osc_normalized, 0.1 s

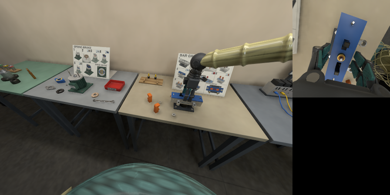R 683 -127 101, 1 0 -100, -100 -2 -1, 70. Base. Camera 132 20 532, 72 18 -67, 24 -97 0

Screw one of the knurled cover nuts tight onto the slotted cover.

[0.001, 0.003, 0.040, 0.000, 0.002, 0.013, -0.24, 0.000, 0.000, 0.000]
